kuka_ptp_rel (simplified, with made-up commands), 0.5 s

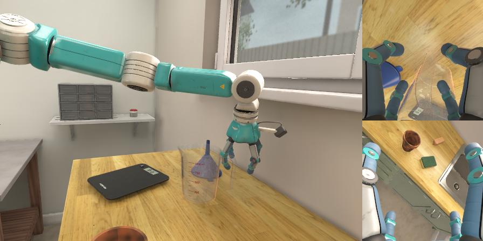R joints 43 35 -13 135 74 -90 108, 379 -94 347, 32 72 -61, 88 -47 -11, 126, tips 0 -73 123, 72 0 123, 0 72 123, -72 0 123. L joints 57 54 -45 41 -119 89 -42, 538 585 123, -6 21 -98, 80 -58 -17, 67, tips 0 40 123, 40 0 123, 0 -40 123, -40 0 123. Torso joints 606. Camera 691 -4 343, -50 85 -18, 86 51 3

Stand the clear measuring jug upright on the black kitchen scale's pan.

L: PTP_REL {A1 0.98, A2 -2.82, A3 -2.55, A4 0.61, A5 -0.12, A6 2.10, A7 -4.64}
L: GRIP(68.1)
